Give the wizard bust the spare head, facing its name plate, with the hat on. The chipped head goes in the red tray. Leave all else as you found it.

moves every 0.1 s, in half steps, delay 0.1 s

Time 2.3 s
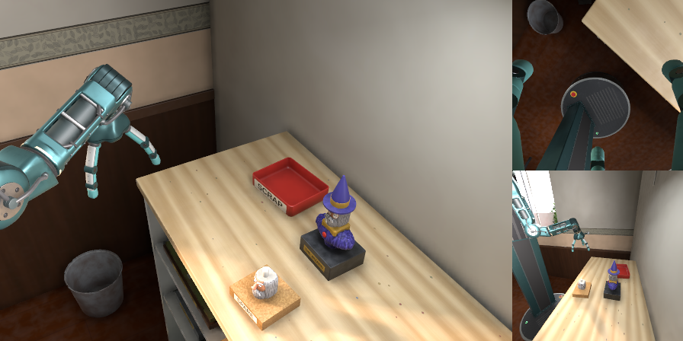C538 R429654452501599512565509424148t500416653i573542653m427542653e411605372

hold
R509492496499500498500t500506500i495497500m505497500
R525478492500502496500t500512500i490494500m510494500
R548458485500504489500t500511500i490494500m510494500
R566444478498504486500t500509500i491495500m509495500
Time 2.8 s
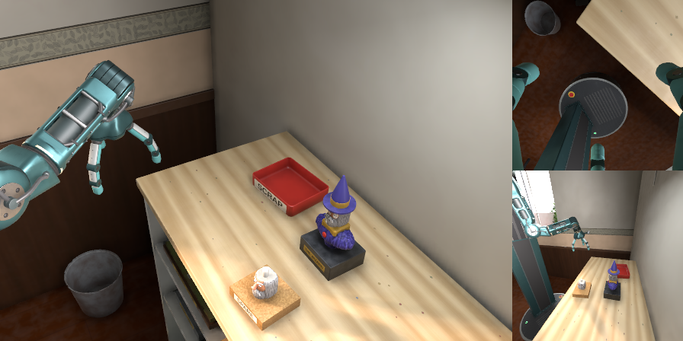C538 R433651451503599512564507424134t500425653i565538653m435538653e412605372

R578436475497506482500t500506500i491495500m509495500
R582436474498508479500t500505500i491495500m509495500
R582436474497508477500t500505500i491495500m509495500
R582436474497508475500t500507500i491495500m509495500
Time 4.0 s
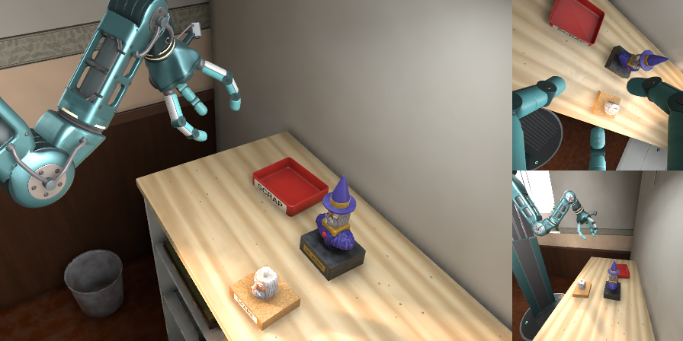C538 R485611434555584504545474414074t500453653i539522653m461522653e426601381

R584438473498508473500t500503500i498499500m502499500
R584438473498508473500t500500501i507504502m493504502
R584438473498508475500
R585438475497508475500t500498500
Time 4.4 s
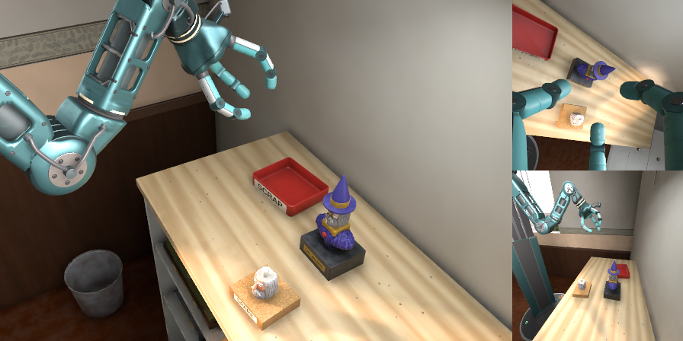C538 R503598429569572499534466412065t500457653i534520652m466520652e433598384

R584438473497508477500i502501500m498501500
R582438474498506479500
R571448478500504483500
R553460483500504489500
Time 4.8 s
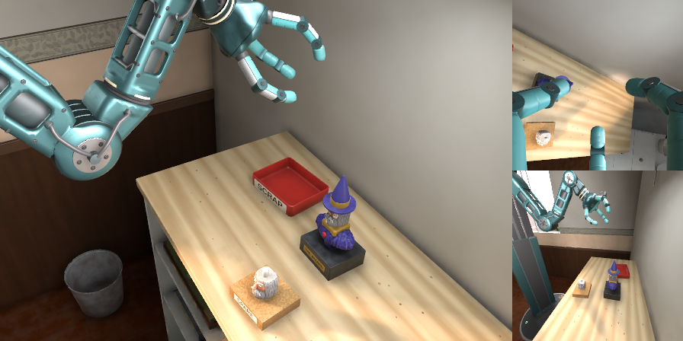C538 R521585423579561494524460412071t500456652i538522653m462522653e442593386

R532476489500502494500
hold
R502498499
hold
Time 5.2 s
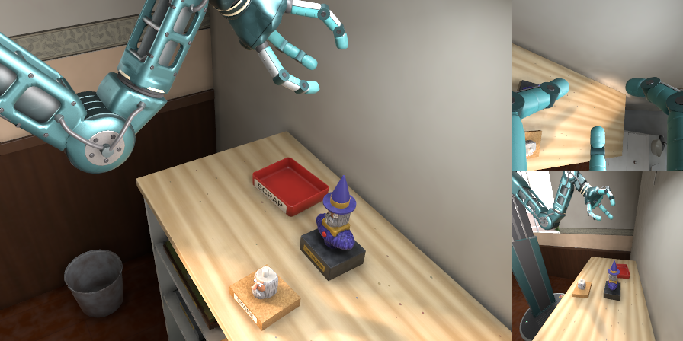C538 R527580421581558493522459411071t500456652i538522653m462522653e447590386

hold
R500504500
R500512500e498512501
R500524500e501524502
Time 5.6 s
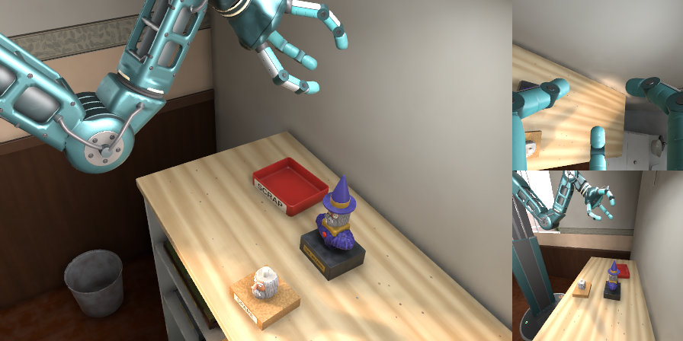C538 R527581421582557493522459411071t500456652i538522653m462522653e447590386

R498534501e501538502
R500544500e498544501
R500554500e495548498
R500552500e495548498
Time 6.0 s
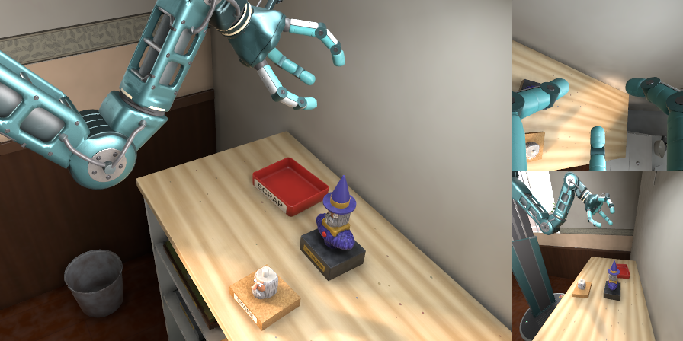C538 R527589421582557493522459411071t500456652i538522653m462522653e447597386

R500550500e497546499
R500546500e497544499
R500542500e500542500
R500540500e500542500
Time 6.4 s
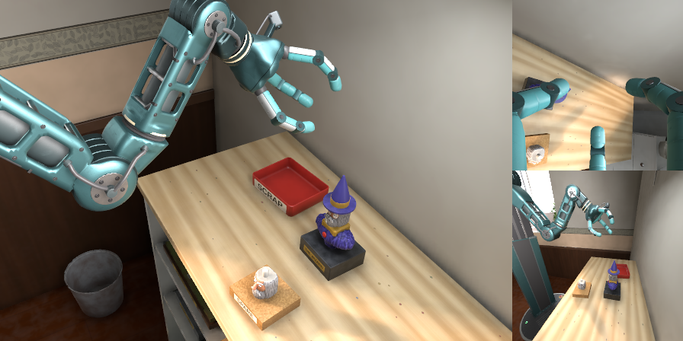C538 R527599421582557493522459411071t500456652i538522653m462522653e446607386

R500540500e501542502
R499542498e500542500
R500540500e501542502
R500540500e501542502
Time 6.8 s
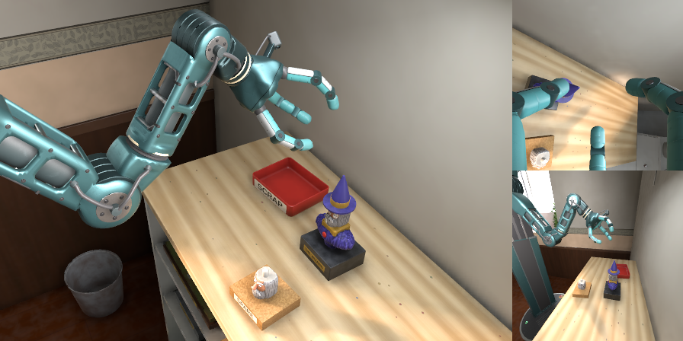C538 R527608421582557493522459411071t500456652i538522653m462522653e446616386

R500540500e501542502
R500544500e500544500
R500544500e500544500
R500544500e498544501
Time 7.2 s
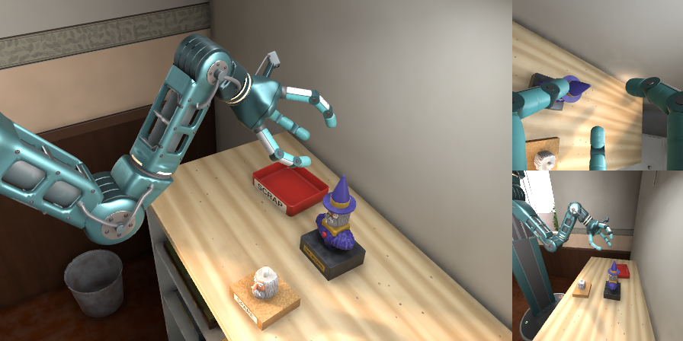C538 R527617421582557493522459411071t500456652i538522653m462522653e446625386

R500542500e500542500
R500540500e500542500
R500534500e503540503
R500524500e506532504
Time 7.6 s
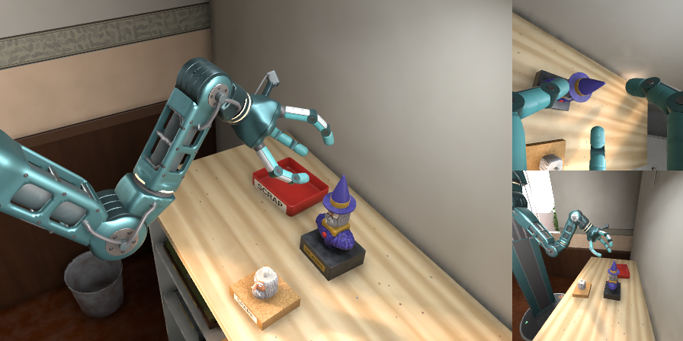C538 R527626421582557493522459411071t500456652i538522653m462522653e446634386

R500512500e505518502
hold
hold
hold
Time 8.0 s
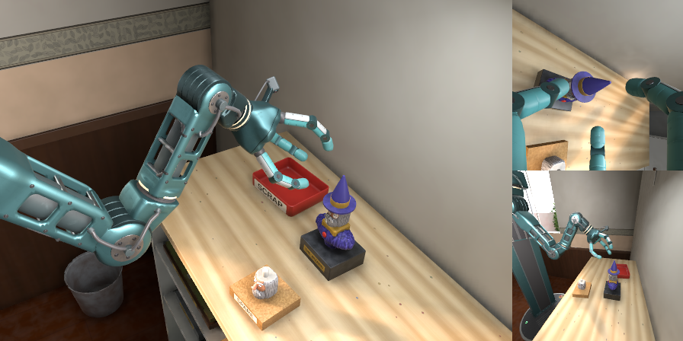C538 R527628421582557493522459411071t500456652i538522653m462522653e447638386

hold
R519508494t500501500i499499500m501499500
R539516489t500507500i495497500m505497500
R556528484t500510500
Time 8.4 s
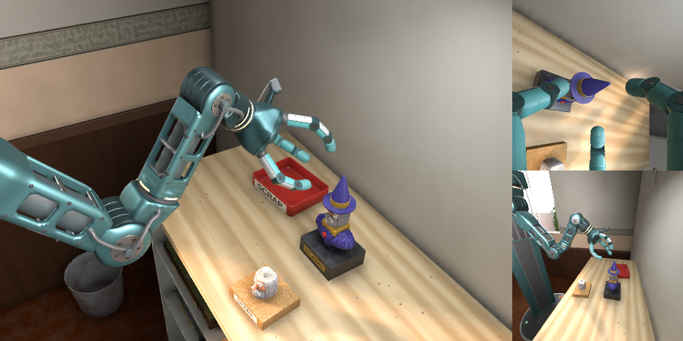C538 R529629421582557493521459411070t500456652i538522653m462522653e448638386

R564538483t500505500i495497500m505497500
R559546485t500504500i495497500m505497500
R544550491t500507498i489494497m511494497
R525542497t500502500i498499500m502499500
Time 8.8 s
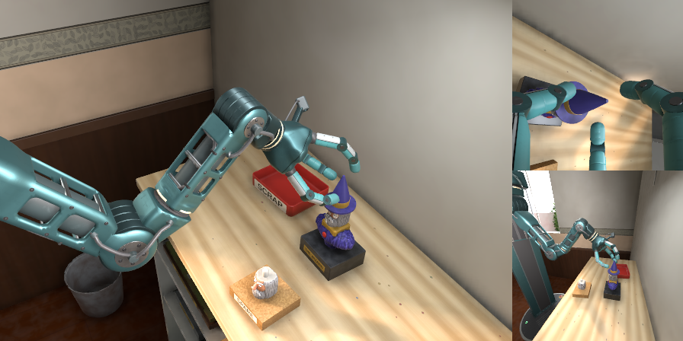C538 R541637418581558493521459411055t500464652i531518653m469518653e451637383

R510532498
R502516499i503502501m497502501
hold
R500500500500502500500
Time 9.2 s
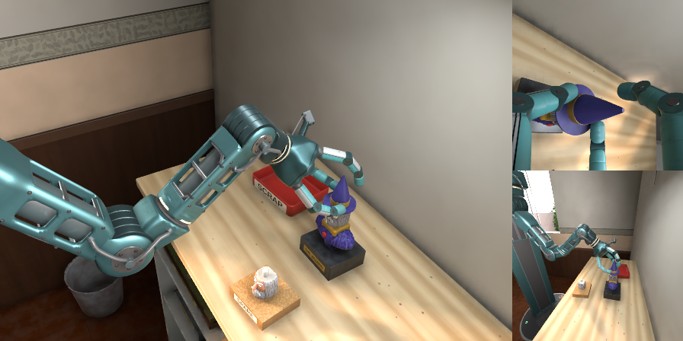C538 R543642417582557493522459411051t500466652i530517653m470517653e450638381

hold
hold
Rt500502500i497498500m503499500
Rt500508500i493496500m507496500
Rt500501500i498499500m502499500
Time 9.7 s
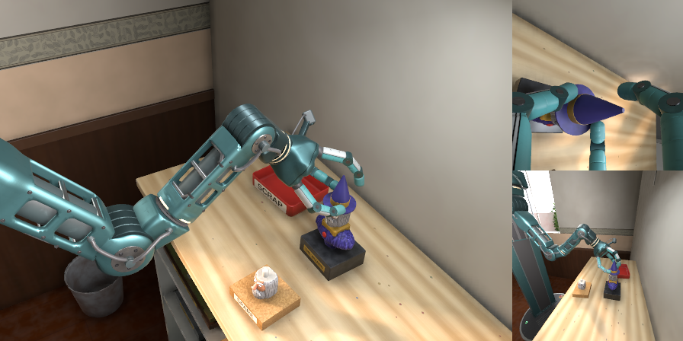C538 R543642417581557493521459411051t500466652i529517653m471517653e450638381

Rt500505499i494496498m506496498
Rt500506498i492496497m508495497
hold
R500498500
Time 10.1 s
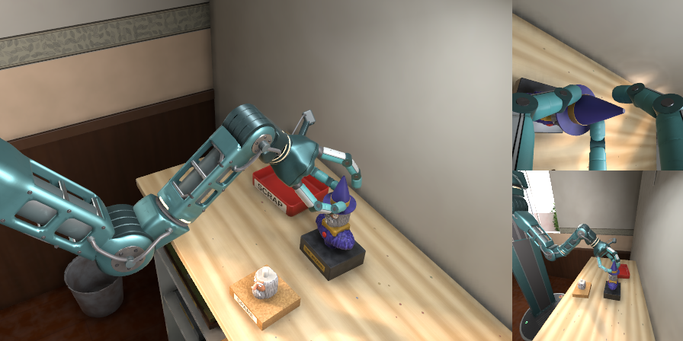C538 R543642417581557493521459411038t500471652i522513651m476514652e450638381

R500486500
R500472500
R498462501500498500500
R493462503
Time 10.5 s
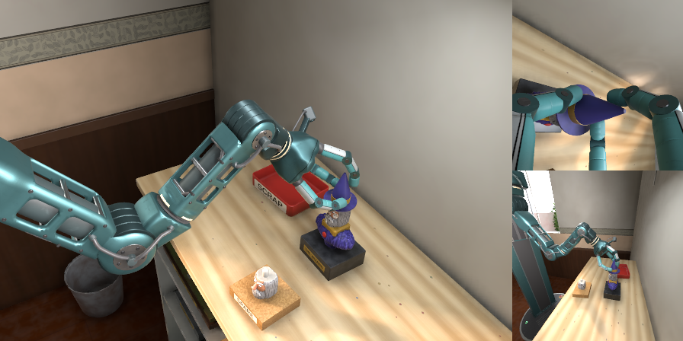C538 R543640417581557493521459411034t500472652i518510650m477513652e451637382

R477478507500498500500
R458502515500496500500
R442536523500492500500
R435562526500490500500
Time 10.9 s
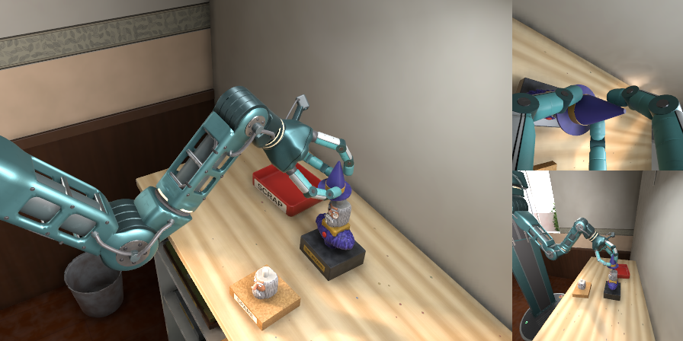C538 R539635419582558494523459412034t500472652i518510650m477513652e451637383

R435578526500488500500
R438584523500488500500
R444588520500488500500
R448592521500488500500
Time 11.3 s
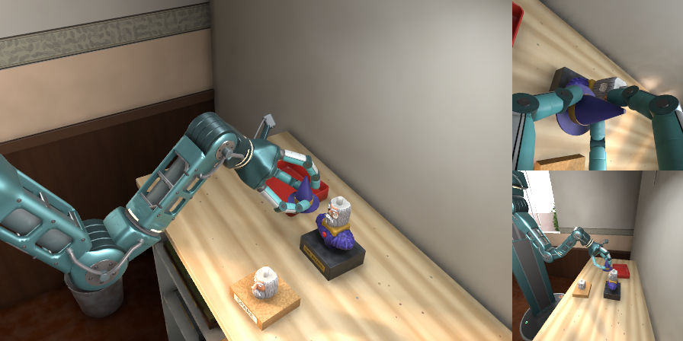C538 R526650424582557501530459414034t500472652i518510650m477513652e437645379

R455594518500488500500
R463592515500490500500
R475578508500492500500
R486558503
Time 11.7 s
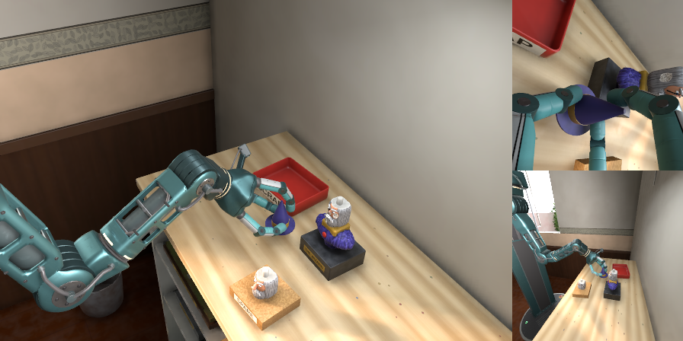C538 R516669428582557507536459416034t500472652i518510650m477513652e425650373

R494540502
R498528501
R500514500
hold
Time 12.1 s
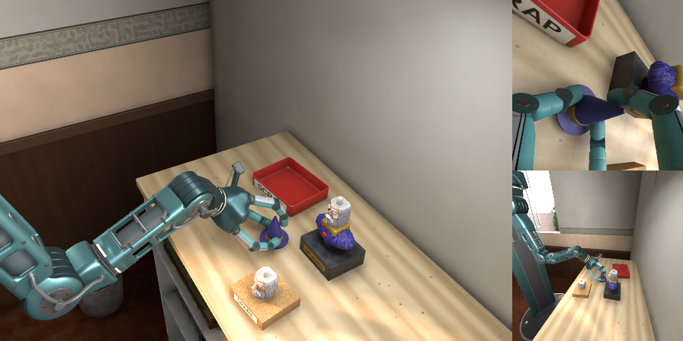C538 R514679429581557509538459417034t500472652i518510650m477513652e422651371

hold
Rt500504499m504498499
R500498500t500501500m501499500
R500496500t500499500m499500500
R500492500t500499500i501501500m499501500
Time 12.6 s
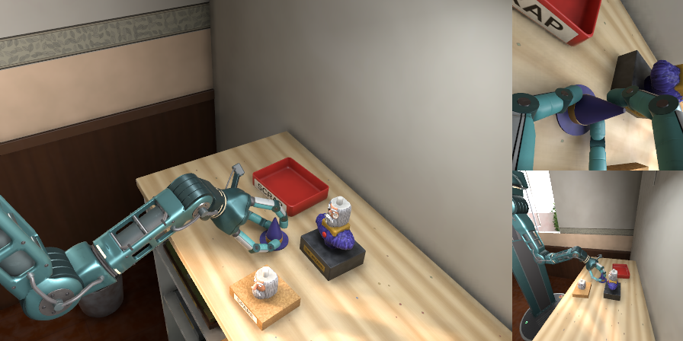C538 R514679429581557509538459417034t500471652i518510650m476514652e422651371

R497478499t500498499i502501500m498501499
R493462499t500497500i503502500m498501500
R495452498500498500500t500492500i511506501m493504500
R504446494i512507502m492504501
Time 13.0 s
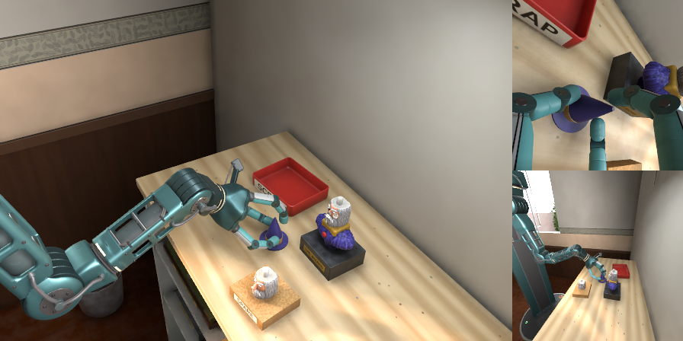C538 R514675429582557509538459417038t500469652i519511650m475515652e422651371

R526434483501494497500t500495500i511506502
R548424474500488496500t500498500
R562416467500484496500
R568414464502482495500
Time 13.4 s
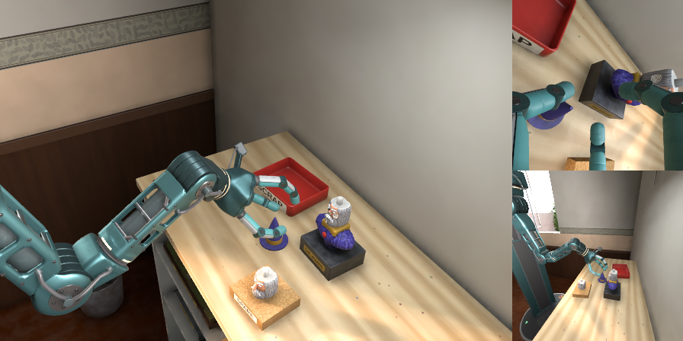C538 R518662426582556513541459419058t500462652i531518652m468519652e427650373

R569414464502482495500i501501500
R568416464500482496500
R555432471500488496500
R539452480500492496500
